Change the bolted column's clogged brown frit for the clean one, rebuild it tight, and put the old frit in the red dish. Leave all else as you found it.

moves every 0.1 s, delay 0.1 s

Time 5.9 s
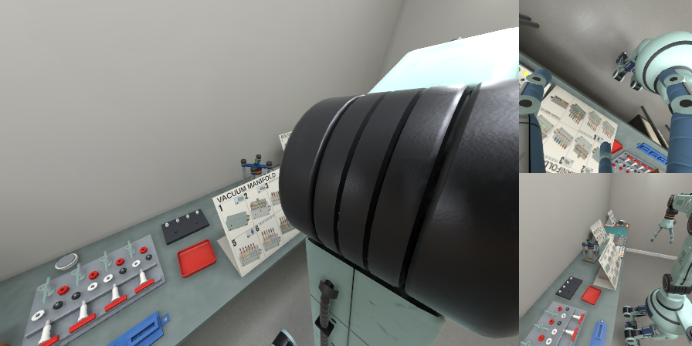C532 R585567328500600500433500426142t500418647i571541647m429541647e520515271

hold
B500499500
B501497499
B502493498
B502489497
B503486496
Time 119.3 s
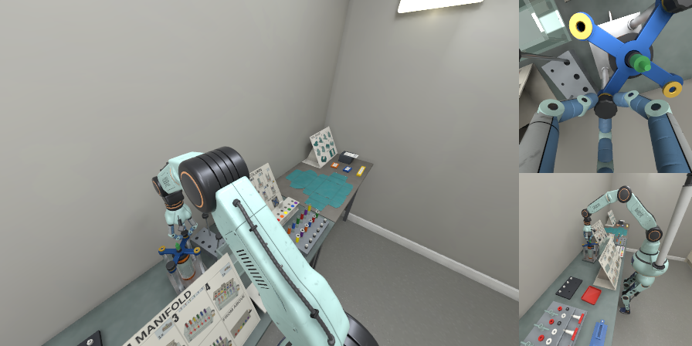C532 R423647370500600500400500491023t500481646i518510646m483510646e480545318

R499499500500445500500
R499500500500445500500
R499500500500444501500
R499499500500445501500
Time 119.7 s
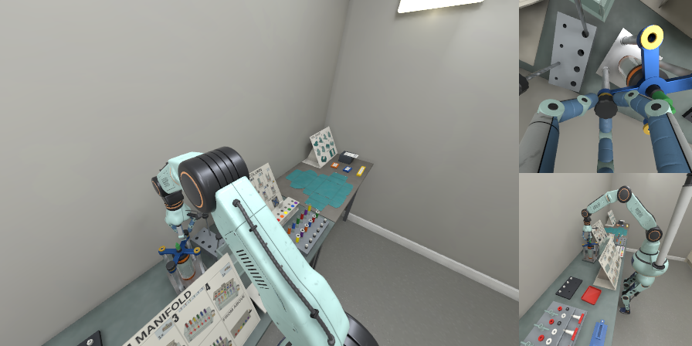C532 R423647370500600500439500421023t500481646i518509646m483510646e480545318

R500499500500445500500
R500499500500446500500
R500499500500445500500
R500499500500448500500t500510496i488491494m511494495
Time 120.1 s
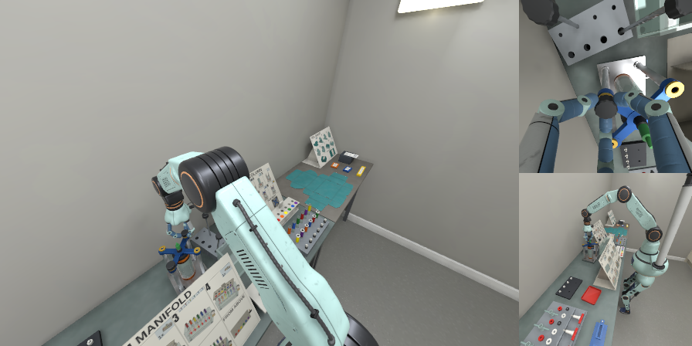C532 R423647370500600500518500402023t500481646i518510646m483510646e480545318

R500500500500465501500t500503498i496497498m504498498
R500500500500488501500t500499500i501500500m499500500
R500500500500518500500t500497500i503501500m497502500
R500500500500543500500t500495500i504502500m496503500
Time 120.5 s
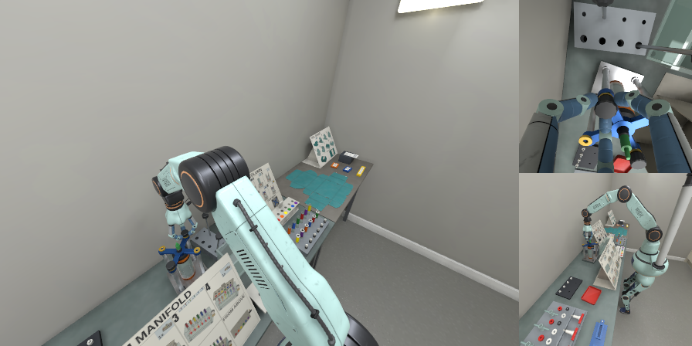C532 R423647370500600500552500415026t500479646i519510647m481511646e480545318

R500500500500553500500t500493500i505504500m494503500
R500500500500555500500m496502500
R500500500500556500500t500497500i502502500
R500500500500555500500
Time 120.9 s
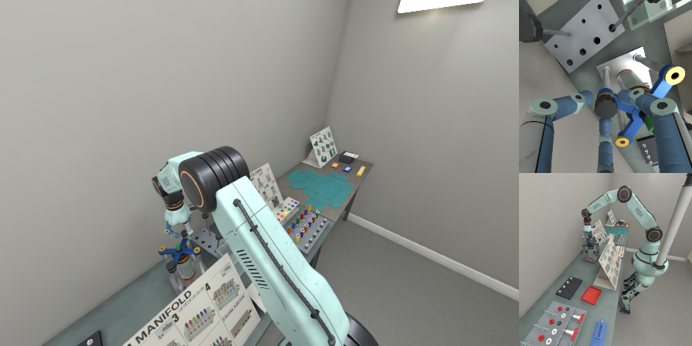C532 R423647370500600500475500403039t500473646i524514647m476514646e480545318

R500500500500555500500
R500500500500555500500
R500500500499555500500
R500500500499555500500
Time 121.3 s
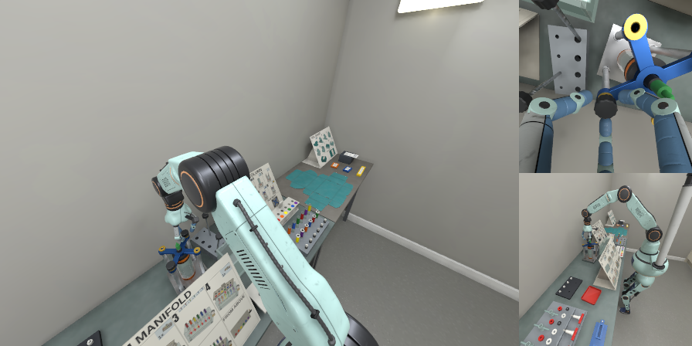C532 R423647370500600500412500453039t500472646i524514647m476514646e480545318

R500500501500556500500
R500500500500555500500
R500500500500554500500
R500500500500556500500
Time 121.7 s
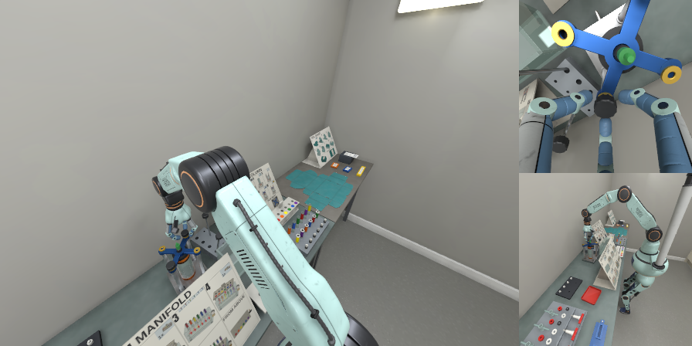C532 R423647370500600500406500534039t500472646i524514647m476514646e480545318

R500500500500555500500
R500500500500555500500
R500500500500556500500
R500500500500556500500
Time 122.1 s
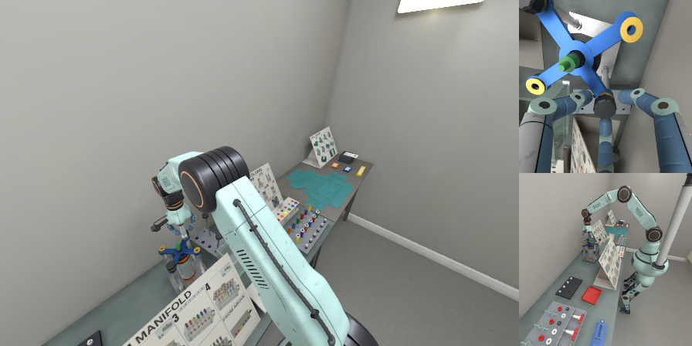C532 R423647370500600500462500593039t500472646i524514647m476514646e480545318

R500500500500555500500
R500500500500555500500
R500500500500555500500
R500500500500555500500
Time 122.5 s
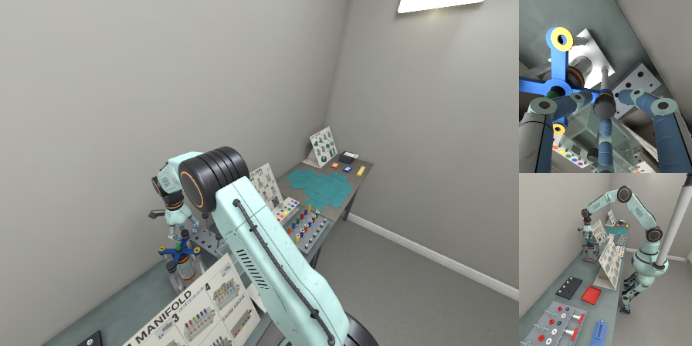C532 R423647370500600500544500590039t500472646i524514647m476514646e480545318

R500500500500555500500
R500500500500556500500
R500500500500555500500
R500500500500555500500t500505500i495497500m504498500
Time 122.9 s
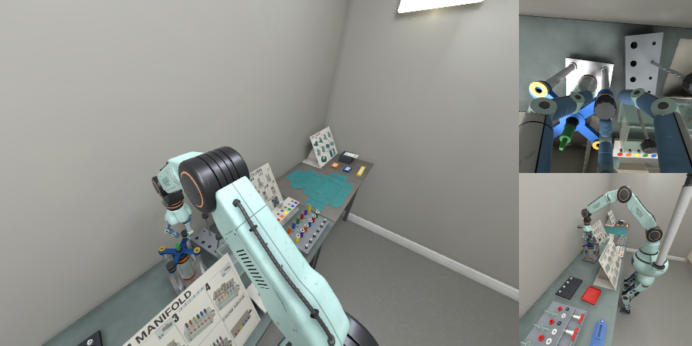C532 R423647370500600500596500528039t500472646i524514647m476514646e480545318

R500500500500555500500
R500500500500551500500i495497500
R500500500500532500500t500505500i495497499m504498500
R500500500500511500500i495497499m504498500
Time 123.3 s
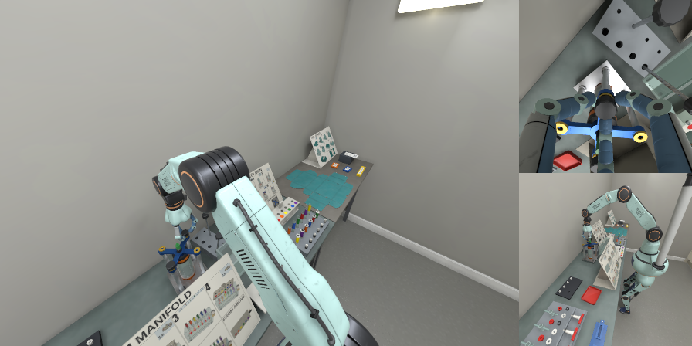C532 R423647370500600500588500453030t500477646i519511647m480512646e480545318

Rt500504500i498499500m504498500
Rt500501499i497499499m502498499
R500500500500496500500t500506497i491495496m508495496
R500500500501477500500t500509496i487493493m511493494
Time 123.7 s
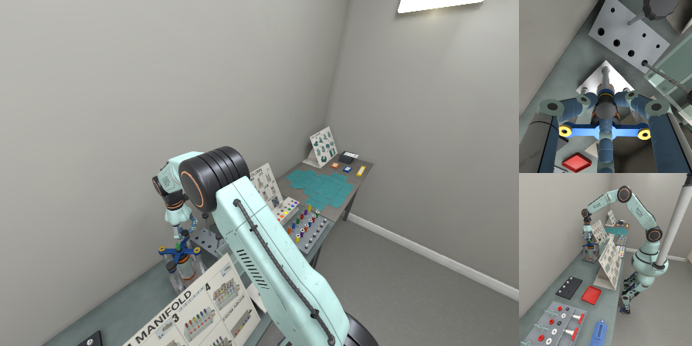C532 R423647370500600500588500452026t500480646i518510647m481511646e480545318

R500500500501457500500i488493494
R499499500500448500500m511495495
R500499500500445500500t500509496i488492494m513494494
R500499500500445500500t500510495i486491492m515493493
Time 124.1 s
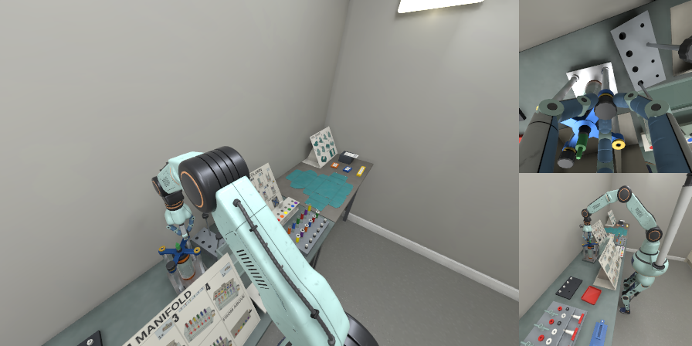C532 R423647370500600500599500512024t500481646i517510646m481510646e480545318

R500499500500446500500t500512495i485490492m516493492
R500499500500445500500
R500499500500445500500
R500499501500444500500m516493492
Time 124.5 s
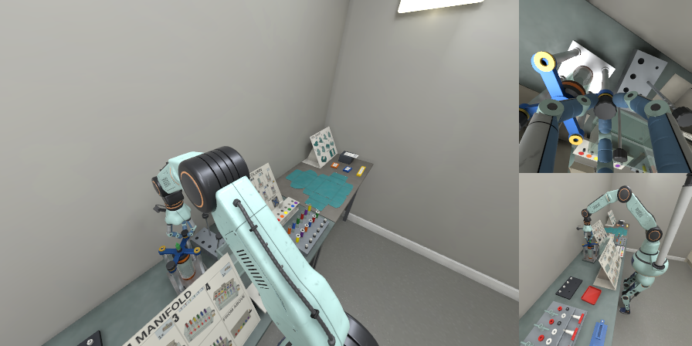C532 R423647370500600500558500581024t500481646i517510646m482510646e480545318

R500499501500445500500
R500499501500445500500
R500499501500445500500
R500499501500446500500
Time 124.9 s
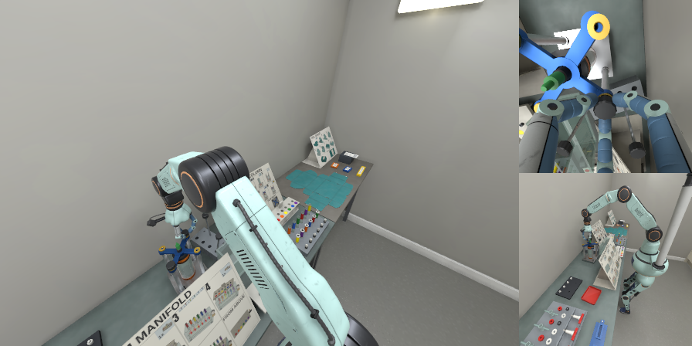C532 R423647370500600500469500595024t500480646i517509646m482510646e480545318

R500499501500445500500
R500499501500445500500
R500499501500445500500
R500499502500446500500
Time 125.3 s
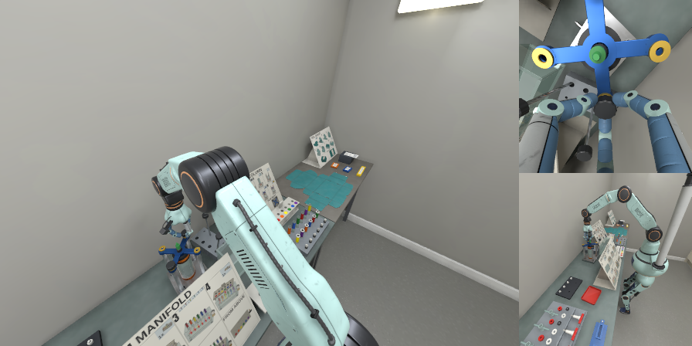C532 R423647370500600500414500551024t500480646i517509646m482510646e480545318

R499499502500446500500
R499499501500445501500
R499499501500445501500
R499499501500445500500
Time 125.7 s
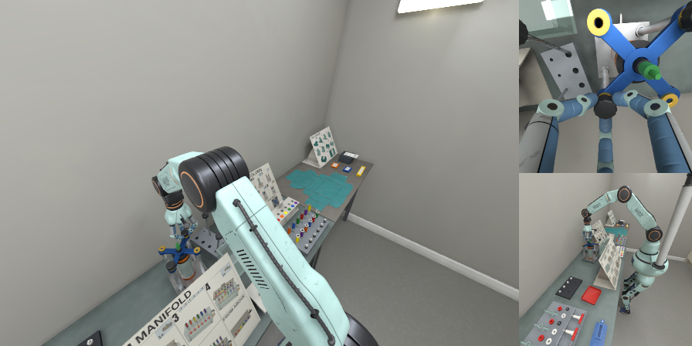C532 R423647370500600499404500471023t500480646i518509647m483510646e480545318

R499499501501445500500
R499499501501445501500
R499499501500446500500
R499499501500446500500
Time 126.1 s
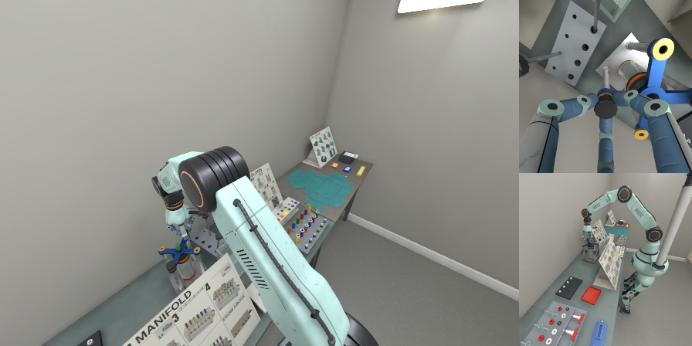C532 R423647370500600500457500410023t500481646i518509647m483511646e480545318

R499499501500445500500
R499499501500445501500
R499499501500449501500t500508496i487493493m511494495
R499499500500466500500t500503499i496497498m504498499
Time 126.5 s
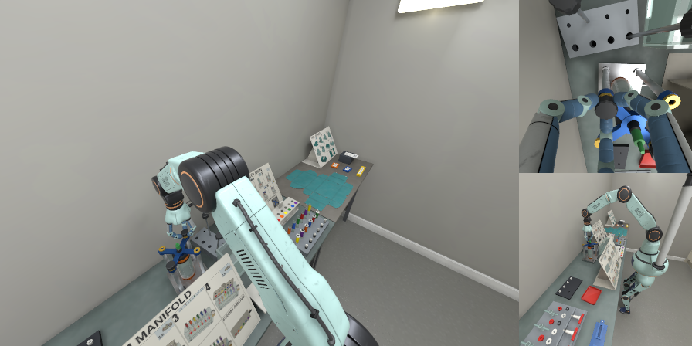C532 R423647370500600500537500407024t500481646i518510647m483511646e480545318

R499500500500488500500t500499500i501500500m499500500
R500500500500518500500t500496500i503501500m498501500
R500500500500543500500t500494500i504501500m496502500
R500500500500553500500t500493500i505504499m494502499
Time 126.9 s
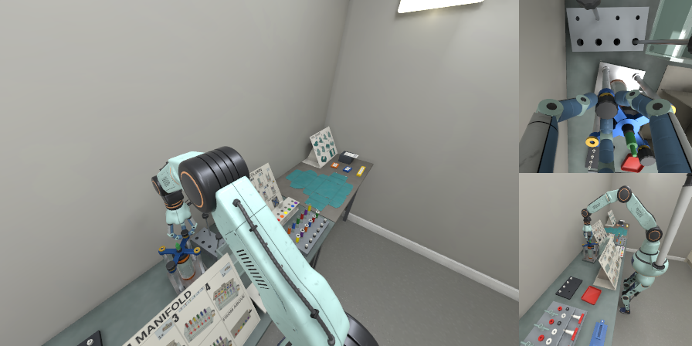C532 R423646370500600500536500407029t500479646i520511647m481513647e480545318

R500500500500554500500i505504499m495502500
R500500500500555500500i502502500m497500500
R500500500500555500500
R500500500500556500500
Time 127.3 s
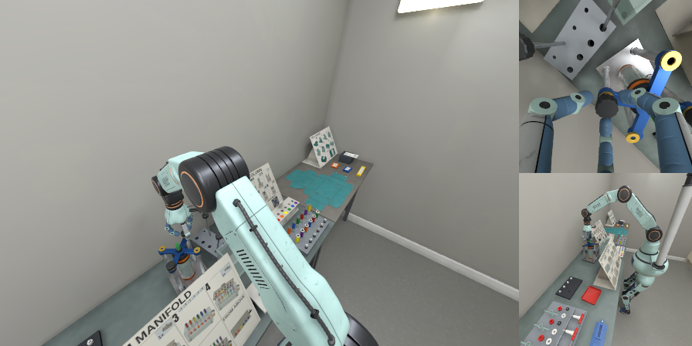C532 R423646370500600500456500410040t500473646i525514646m476514646e480545318

R500500500500556500500
R500500500500555500500
R500500500500555500500
R500500500500556500500
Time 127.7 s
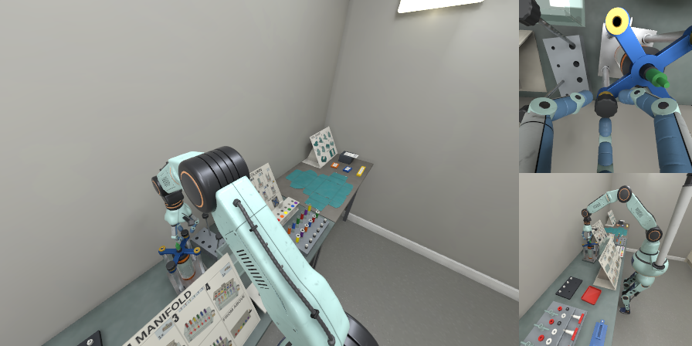C532 R423646370500600500404500473039t500473646i524514647m476514646e480545318

R500500500500556500500
R500500500500555500500
R500500500500555500500
R500500500500555500500
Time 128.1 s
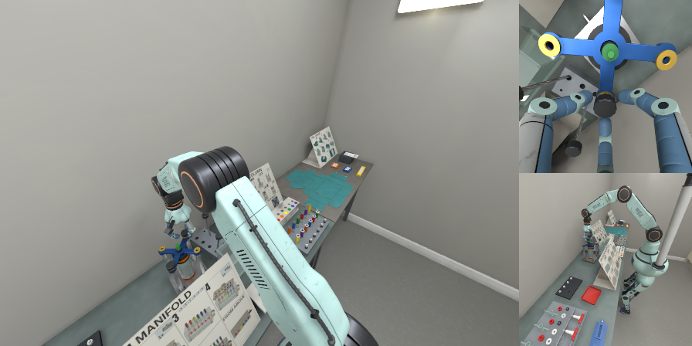C532 R423646370500600500415500553039t500473646i524514647m476514646e480545318

R500500500500555500500
R500500500500555500500
R500500500500555501500
R500500500500555501500
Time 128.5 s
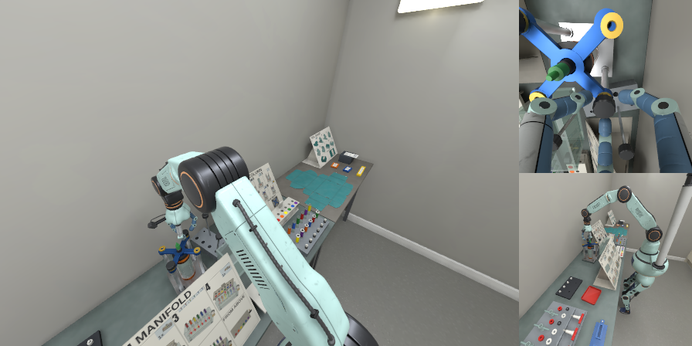C532 R423646370500600500483500599039t500473646i524514647m476514646e480545318

R500500500500555500500
R500500500500555500500
R500500500500555500500
R500500500500555500500
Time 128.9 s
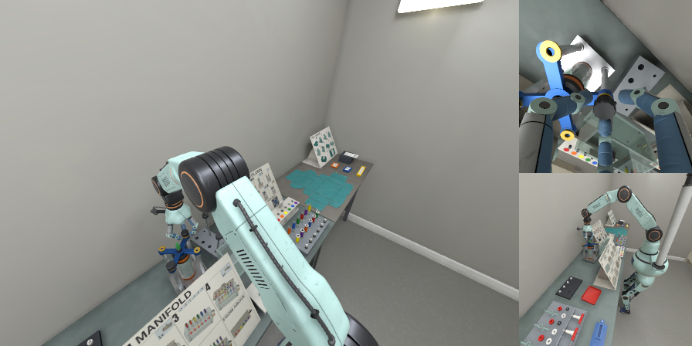C532 R423647370500600500562500579039t500473646i524514647m476514646e480545318

R500500500500555500500
R500500500500556500500
R500500500500556500500t500504500i495498500m504498500
R500500500500555500500
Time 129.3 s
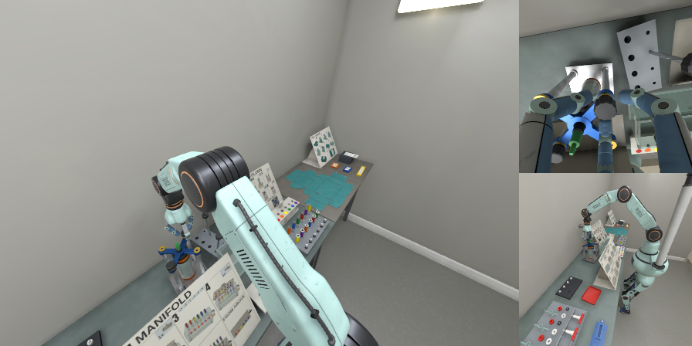C532 R423647370500600500600500506039t500473646i524514647m476514646e480545318

R500500500500551500500t500504500i495497500
R500500500500532500500t500504500i495497499m504498500
Rt500504500i495497499m504498500
Rt500504500i496497500
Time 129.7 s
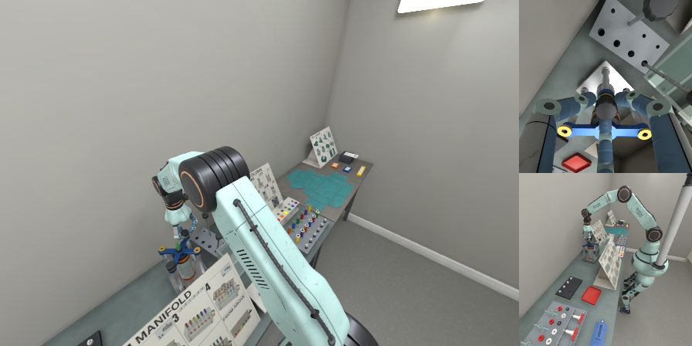C532 R423647370500600500586500449028t500478646i519511647m480512646e480545318

Rt500504500i501500500m499500500
R499500500500496500500t500502499i496498498m504498498
R500500500500477500500t500506497i489494495m511494495
R500500500500457500500t500511495i483490491m517490492
